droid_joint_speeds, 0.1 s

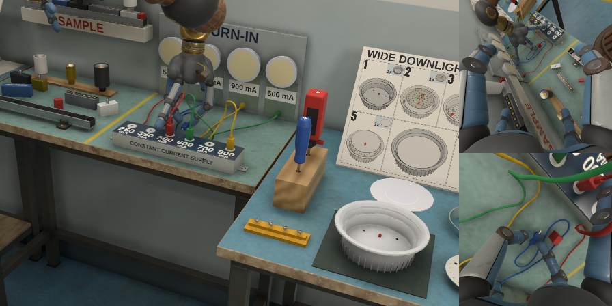R joints 28 58 -94 67 65 -82 -59, 708 -142 812, -13 -3 -99, -22 98 0, 21, tips 0 -20 179, 144 0 159, 0 20 179, -146 0 157. L joints 49 23 -38 106 66 -106 34, 648 213 1066, 16 -72 -67, -97 -25 4, 195, tips 0 110 179, 110 0 179, 0 -110 179, -110 0 179. Torso joints 484. Camera -372 -1094 1476, 71 53 -47, 62 -78 6

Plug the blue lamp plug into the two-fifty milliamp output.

[-0.04, 0.02, -0.09, -0.09, 0.07, 0.10, -0.01, 0.89, 0.000, 0.000, 0.000, 0.000, 0.000, 0.000, 0.000, 0.000, 0.000, 0.000, 0.000, 0.000, 0.00, 0.00, 0.00, 0.00, 0.00, 0.00, 0.00, 0.00, 0.000, 0.000, 0.000, 0.000, 0.000, 0.000, 0.000, 0.000, 0.000, 0.000, 0.000, 0.000, -0.001]
